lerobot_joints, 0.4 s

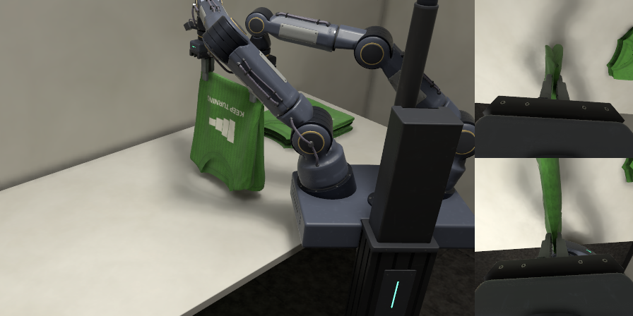R joints -77 70 -11 34 4 96 31, 234 346 357, 0 0 -100, 64 -76 0, 8. L joints 78 26 75 78 -45 92 -148, 399 488 357, 0 0 -100, 65 -76 0, 8. Torso joints 585. Base. Camera -1187 477 961, 87 -5 -49, -4 -100 4
{"right_j1.pos": -77.1, "right_j2.pos": 70.2, "right_j3.pos": -11.4, "right_j4.pos": 33.5, "right_j5.pos": 4.2, "right_j6.pos": 95.7, "right_j7.pos": 30.9, "right_grip.pos": 8, "left_j1.pos": 78.4, "left_j2.pos": 25.5, "left_j3.pos": 74.6, "left_j4.pos": 78.0, "left_j5.pos": -44.7, "left_j6.pos": 91.7, "left_j7.pos": -148.0, "left_grip.pos": 7, "t1.pos": 584.7, "forward.pos": 0.0, "left.pos": 0.0, "turn_left.pos": 0.0}

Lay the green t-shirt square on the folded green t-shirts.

{"right_j1.pos": -77.2, "right_j2.pos": 70.3, "right_j3.pos": -11.5, "right_j4.pos": 33.4, "right_j5.pos": 4.2, "right_j6.pos": 95.9, "right_j7.pos": 31.0, "right_grip.pos": 4, "left_j1.pos": 78.5, "left_j2.pos": 25.5, "left_j3.pos": 74.7, "left_j4.pos": 78.0, "left_j5.pos": -44.6, "left_j6.pos": 91.6, "left_j7.pos": -148.0, "left_grip.pos": 5, "t1.pos": 584.8, "forward.pos": 109.9, "left.pos": -53.0, "turn_left.pos": 0.1}
